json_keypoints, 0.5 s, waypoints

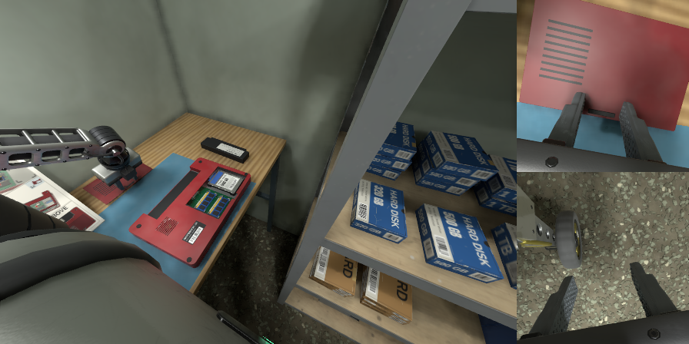R -36 -281 498, 15 -5 -99, 15 -99 8, 60. L 257 612 874, 0 37 -93, 100 -1 0, 39. Base. Head 28 47. Camera 110 37 1348, 60 32 -73, 47 -88 0
{"right": {"points": [-54.1, -274.6, 616.6, -42.6, -241.9, 495.0, -30.4, -320.3, 501.1]}, "left": {"points": [256.7, 567.9, 985.6, 286.8, 612.1, 874.1, 227.4, 612.7, 874.2]}, "base": [0.0, 0.0, 0.000], "head": [0.488, 0.820]}

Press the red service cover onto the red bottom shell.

{"right": {"points": [-54.1, -274.6, 616.7, -42.6, -241.9, 495.1, -30.4, -320.3, 501.3]}, "left": {"points": [256.7, 567.9, 985.5, 281.1, 612.0, 874.1, 233.4, 612.6, 874.0]}}
